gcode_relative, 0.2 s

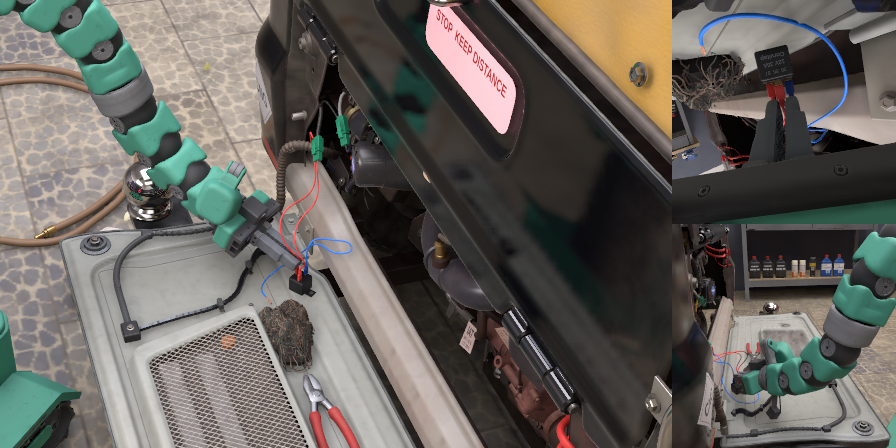R 444 -540 67, -10 -94 -34, 99 -11 1, 5. Camera -773 -1098 1242, 72 29 -63, 42 -91 6

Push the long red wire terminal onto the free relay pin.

G91 G1 X-0.6 Y0.5 Z-3.2 A0.0 B0.0 C0.0 S0.0
